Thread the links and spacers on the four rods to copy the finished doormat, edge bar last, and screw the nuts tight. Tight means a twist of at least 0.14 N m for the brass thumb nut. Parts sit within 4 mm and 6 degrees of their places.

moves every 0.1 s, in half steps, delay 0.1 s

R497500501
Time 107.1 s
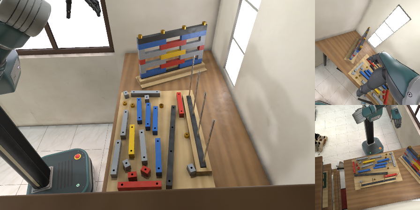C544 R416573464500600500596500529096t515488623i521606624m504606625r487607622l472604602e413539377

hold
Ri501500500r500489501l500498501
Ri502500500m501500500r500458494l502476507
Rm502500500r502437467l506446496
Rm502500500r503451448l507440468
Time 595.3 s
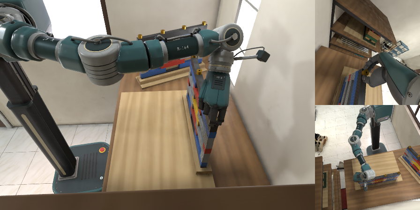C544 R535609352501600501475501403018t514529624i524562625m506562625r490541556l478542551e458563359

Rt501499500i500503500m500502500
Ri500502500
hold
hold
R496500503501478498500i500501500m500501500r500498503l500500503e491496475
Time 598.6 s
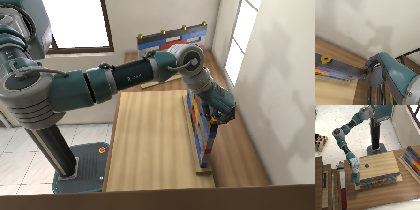C544 R534609352499600501593501464014t515533624i524562625m506562625r490540558l479540553e436562327

R499498502498604499500e561496559
R497496501500604500500
R497496501500604500500r499501499l500501499
R497498501500604500500
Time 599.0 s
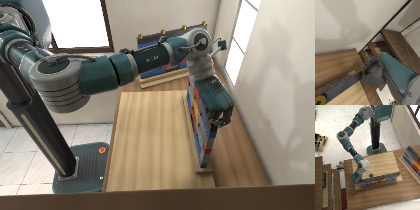C544 R535609352501600502546501411014t515532624i523561625m506561625r490541557l478541552e448562340

R497498501499604502500i499493498m499493497e566500605
R495496502499580502500t501507498i500497499m500497499
R495496502499542502500t501500500i500501500m501500500r501499500l500499500
R495498502500488500500t500499500i500501500m500501500
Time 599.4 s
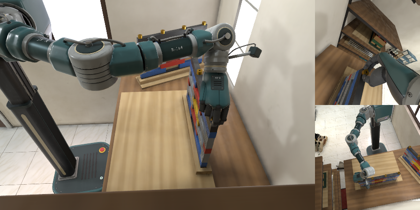C544 R535609352501600501485501401015t515532624i524561625m506562625r490542556l478542551e457562355

R496498500500438500500t500499500i500502500m500501500
R494498499500406500500t500498500i500502500m500502500e451498411
R495498502502396501500
R495498504502394501500
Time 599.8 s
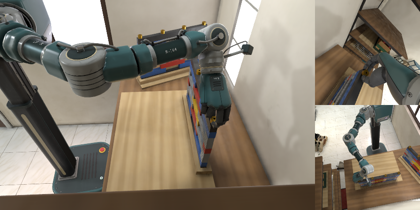C544 R535609352501600501530501405021t516528624i524564625m507564626r491541556l478541551e448561340

R497500505502394501500
R496500503500394500500i500501500m500501500r500500502l501500501
R496498503500394500500r499501505l501499503e445502447
R497500501502396501500t500499500r499499505
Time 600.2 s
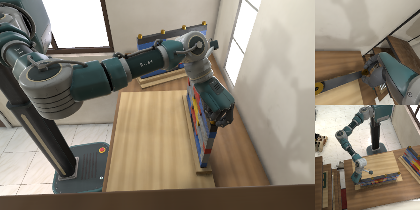C544 R534609352499600500587501450021t515529624i524565625m507565626r491540557l478541552e436562327

R499498502503402499500r500499503l500499505
R499498502503408499500r500500502l500499504
R497498501503410499500r500500502l500499504
R497498501503410499500r500500502l500500502
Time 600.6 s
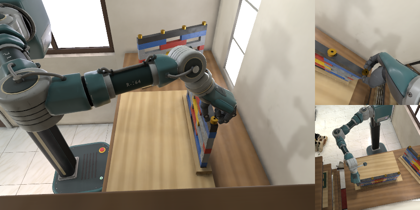C544 R534609352498600500599502516023t515528624i524565625m507566626r490540562l478539557e432564324

R499498502503410499500r500500502l500500502
R498498504500410500500i500499500m500499500r500500503
R498498504501432498500t500505500i500495500m500495500e544500540
hold
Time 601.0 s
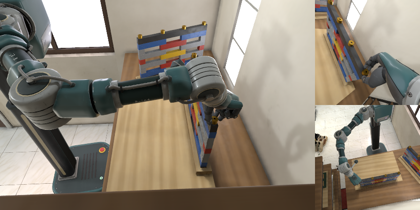C544 R535609352499600500570501571022t515528624i524565625m507565626r490540565l478539560e439566331

R496496500500496500500
R493496501500504500500t500504498i499499499m499498498
R496498500498528499500t501510497i499496498m499494497r500500498l501501498
R497498501498560499500t501515495i499493497m499491496r500500497
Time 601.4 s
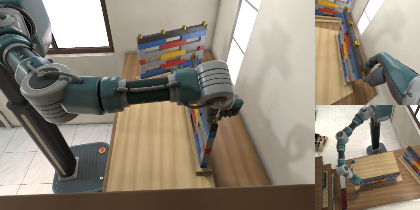C544 R535609352499600500567501574016t515531624i524562625m506563626r490540566l478539560e438565329

R496496503498584499500i499492498r500500497l501501497
R496496503500590500500t501513496i499493498r500500497
R496496503501590498500t501514496i498492498r500500497l500500498
R498496504499590497500r500500497l500500498
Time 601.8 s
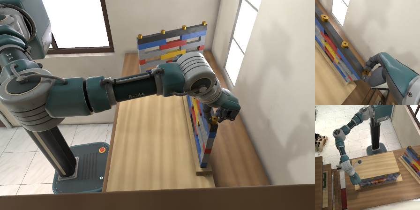C544 R534609352498600500597502526014t515532624i524561625m506562625r490540562l479540556e432563324

R496496503498592499500r500500497l500500498
R499498502500596500500r500500497l500501498e529490525
R499496502500600500500
R499496502498602499500r500501498l500501498
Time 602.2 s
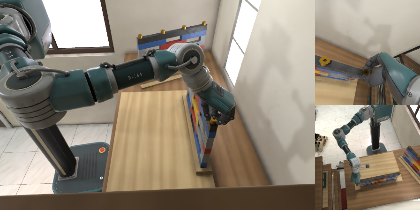C544 R534609352499600501592502461014t515532624i523561625m506561625r490540559l479541554e436561328

R499498502498602499500
R497496501498602499500
R497496501498602499500r499501499l500501499
R497496501498602499500
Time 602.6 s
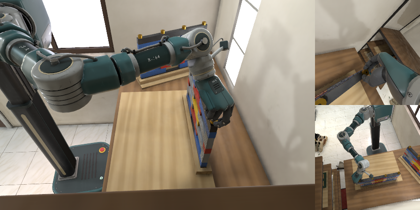C544 R535609352500600501543501410014t515532624i523560625m506561625r490541557l478541552e448562341

R496496503500598500500t500512496i499495498m500494498l500500499
R495496502500568500500t500505499i500498499m500498499r501500500l500499500
R495496502500530500500t501500500i500501500m500500499
R495496502t501499500i500501500m500501499
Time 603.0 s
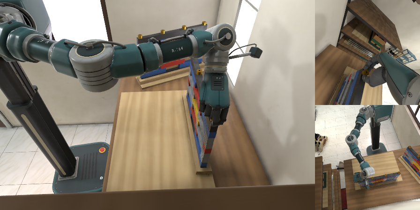C544 R535609352501600501487502401016t514531624i524561625m506562626r490541556l478542551e456563354

Rt501498500i500502500m500501500e505486512
R496498503497500501500t500498500i500502500m500502500
Ri500502500m500502500
R498500504500500500500
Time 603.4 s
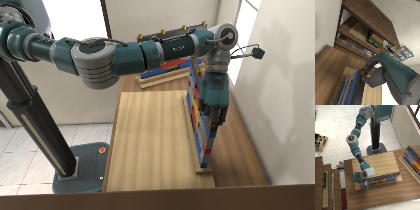C544 R535609352501600501486501401021t515528624i524563625m506564625r491541557l478541551e457562355

R496500503500494500500i500502500m500502500r499499504l500500501
R497498501500460500500l501498506
R496498500500420500500r499499507
R494498499502396501500r500500505l500500502
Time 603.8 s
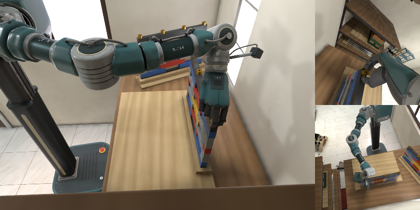C544 R535609352500600501504501400023t515528624i524565625m506566625r490540560l478540555e452563347

R495498502502388501500l500500502
R496498503502386501500r500500502
R497498505502384501500
R498498504503388499500r500500501l500500501
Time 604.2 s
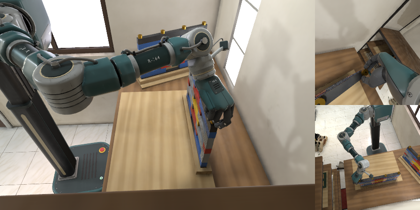C544 R534609352499600501574502432023t515527625i524566625m506566625r490540565l478539558e439564330

R496498503503392499500l501500501
R497498501501398498500
R497498501501406498500e482486483
R499496502503410499500l500500501
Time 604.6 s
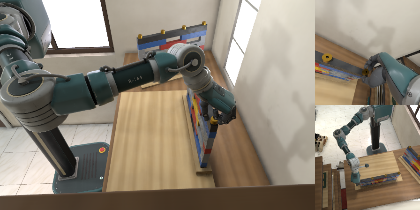C544 R534609352498600500600502501023t515527625i524566625m506566625r490540566l479539559e432564324

R500494500503412499500
R497498501503412499500
R498498504503428499500
R498496504501460498500
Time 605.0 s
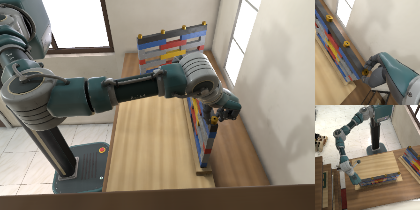C544 R534609352499600500581501559023t515527625i524566625m506566625r490540566l479539560e436565328

hold
R495498502
R495498502500500500500
hold
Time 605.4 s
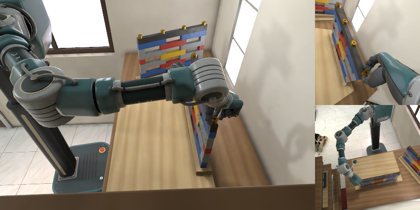C544 R535609352499600500574501567023t515527625i524566625m506566625r490540566l479539560e437565328

hold
hold
R497500501501508498500t500499500i500501500m501501500
R497502501502516496500t500503500i500498500m501498500
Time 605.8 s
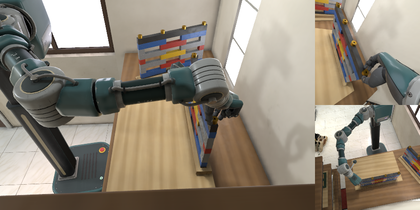C544 R535609352499600500574501567023t515527625i524566625m506566625r490540566l479539560e437565328

R496502500t500506500i500496500m500496500
Ri500496500m500495500
Rt500505500i500495500m500495500
Rt500502500i500499500m500499500
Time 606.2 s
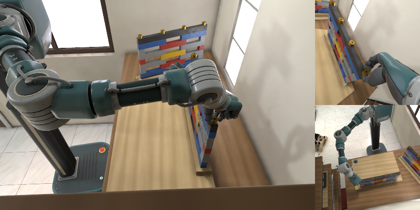C544 R535609352501600501579499562016t515531625i524562626m507562626r490540566l479539560e435566327

Rt501513496i499495498m499496498r500500499l500500499
Rt502525490i498490496m499491495r500500497l500500497
Rt503531486i498486494m499487493l501500497
Rt503529487i498485495m500487494r500500497
Ri497484495m500486494r500500497l501501498
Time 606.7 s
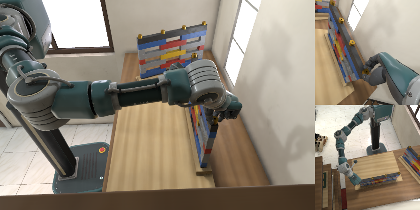C544 R535609352500600501579499562012t516534624i524562625m506562625r490540563l479539557e435566327

R498496504500504500500l500500498
R498496504498514499500i497484494r500500497l500500498
R496498503498524499500t503529487l500500498e491490491
R496498503500530500500r500501497l500501498
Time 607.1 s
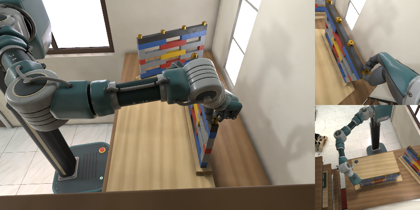C544 R535609352501600500584499554012t514534624i524561625m506562625r490540559l479540554e434565326

R495498502500532500500
R497498501500532500500t505529487l500501498
R497498501498530499500m499485493r500501499
R497498501498530499500
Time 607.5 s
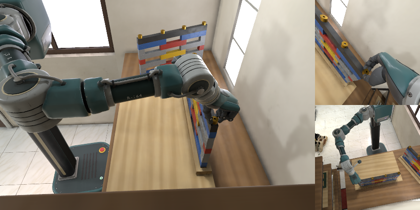C544 R535609352501600500594499534012t514534624i524561625m506562625r490541557l478541552e432564324

R496496500500532500500
R496496500500532500500r499501499l500501499
R497498501498530499500
R497498501498518499500
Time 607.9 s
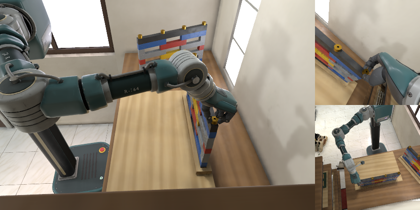C544 R535609352501600500599499513012t514534624i524561625m506562625r490542556l478542551e431563323

hold
R497496501500502500500
hold
hold
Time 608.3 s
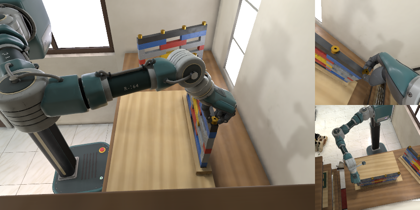C544 R534609352501600500600499510012t514534624i524561625m506562625r490542556l478542551e431563323

R497498501500514500500
R496498500502528501500
R496496500500534500500
R497496501500536500500
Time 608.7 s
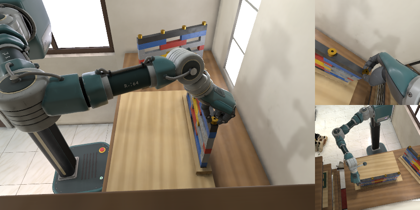C544 R534609352501600501600499495012t514534624i524561625m506562625r490542556l478542551e431563323

R497496501500536500500t507529487r500501500e511492509
R497496501500534500500
R496496498498522499500
R496496500498510499500
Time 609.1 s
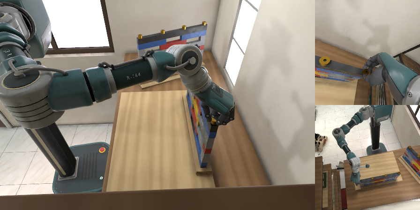C544 R534609352501600501596499473012t513534624i525561625m505561625r490543556l478542551e433561325

hold
R498496499
hold
R498496499500502500500
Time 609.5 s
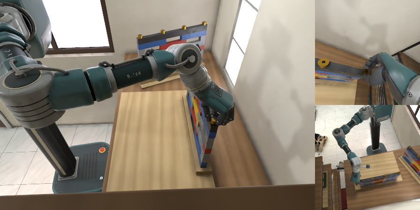C544 R534609352501600501596499472012t513534624i525561625m505561625r490543556l478542551e433562325

R496496500500508500500t509529487i496484494
R496498500499518502500
R497498501499522502500
R498496499500522500500
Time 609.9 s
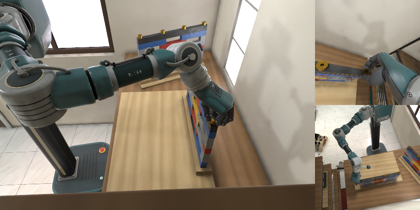C544 R534609352501600500593499463012t514534624i524561625m505561625r490543556l478542551e434562326

R496496498500522500500
R496498500500524500500
R496498500500524500500
R496498500500522500500
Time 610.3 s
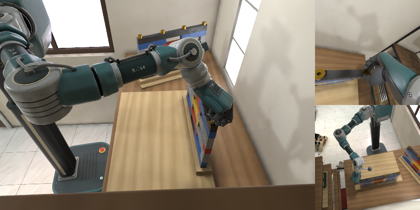C544 R534609352501600501586499449012t513534624i524561625m505561625r490543556l478542551e436562327

R496498498499514502500t511529486
hold
hold
hold
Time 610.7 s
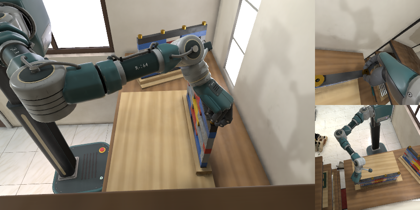C544 R534609352501600501583499444012t513534624i524561625m505561625r490543556l478542551e437562328

R496496498500510500500
R496496498500520500500
R496496500500524500500
R496496500499524502500t512530487i496484493
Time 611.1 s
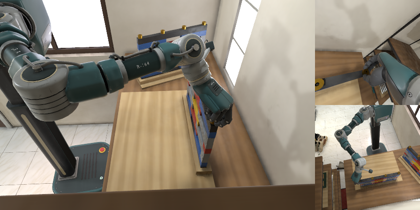C544 R534609352502600501577499436012t513534624i524561625m505561625r490543556l478542551e439562330

hold
R496496498
R495496497500502500500
hold
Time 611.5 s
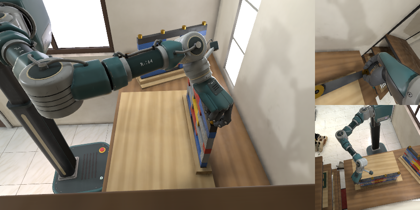C544 R534609352501600501573500431012t513533624i523561625m505561625r490543556l478542551e440562331

hold
Rt510524491i498488496m500490496
R496496498500496500500t504508498i499496499m500497499
R496496498501464503500t500499500i500501500m500501500
R496498498501428503500t500499500i499501500m500501500
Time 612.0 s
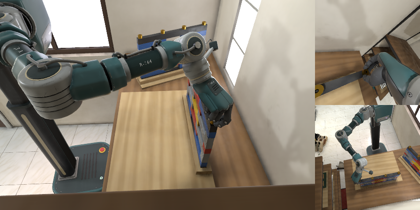C544 R534609352501600501579500438015t513532624i524562625m505561625r490543556l478542551e438562329

R496498498500406500500t500499500i499502500m500502500
R498498499500402500500t500499500i500502500m500503500e466498470
R499498502500406500500t500495500i500504500m500505500r500499501l500499501
R500498504503412499500t501495500i500504500m500503500r500498504l501497503
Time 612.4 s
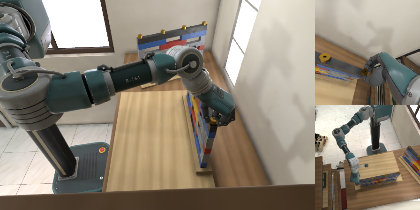C544 R534609351499600500600501499021t513529624i524566626m505565625r490543556l478542551e431562324

R500498504503414499500t501497500i500504499m501502500r500499503l501498506
R498498504501414498500t502500500i500501500r500499506l501499503
R500498504501430498500i500498500r500499505l500500502
R498500504501462498500r500499505l500500502
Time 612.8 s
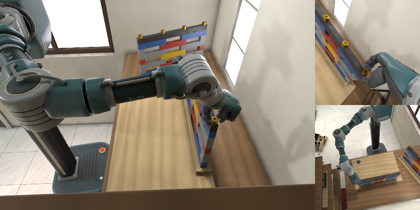C544 R535609351500600501585500553026t515527624i523568625m506567625r490540563l478540556e434565326

R496498503r500500502
R495496502500498500500r500500502
Rt500505500i500496500m500496500l501499503
hold
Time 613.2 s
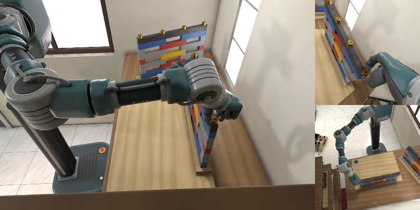C544 R535609352500600501581500558023t515528624i523566625m506566625r490540566l478539558e435565327

R498500504t500505500i500495500m500495500
Rt500505500i500501500m500495500
Rt500500499i500501500m500495500
Rt500505498i500497499m500499499
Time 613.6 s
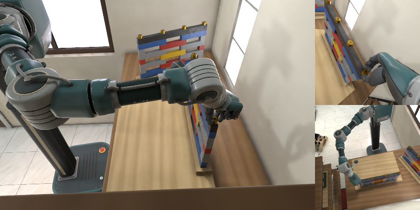C544 R535609352500600501582500558017t515531625i524564625m506561626r490540566l479539560e435565327

Rt501516495i499491498m499494497r500500498l500501498
Rt502520494i499490497m499493496r500500497l501500497
Rt502521493i498490497m500491496r500500497l501500497
Rt502521492i498489496r500500497l501500497
R496498503500504500500t502522492m500490496r500500497
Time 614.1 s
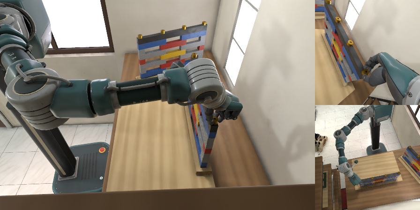C544 R535609352500600501582500558013t515533624i524562625m506560625r490540563l479539556e435565327

R496498503500514500500i498488496r500500497l500500498
R496498503500522500500t502523491r500500497l500500498
R496498503500524500500t503524491m499489495l500501498
R497498501500524500500i498488496r500501497l500501498
